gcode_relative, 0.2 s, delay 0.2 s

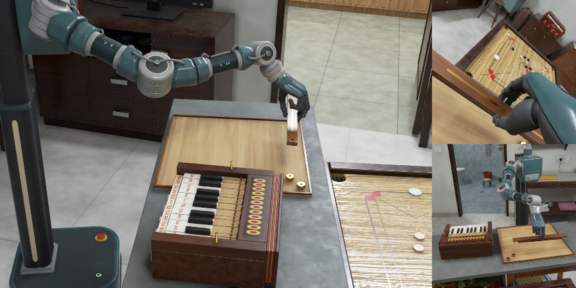R 761 -235 145, 0 0 -100, 98 -18 0, 25, tips 16 31 126, 21 71 127, 3 70 128, -10 41 66, -21 39 60. Base. Camera 310 -1855 960, 12 86 -49, 99 -12 2

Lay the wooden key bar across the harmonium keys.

G91 G1 X-24.4 Y-39.1 Z5.7 A0.0 B0.0 C0.0 S10.3
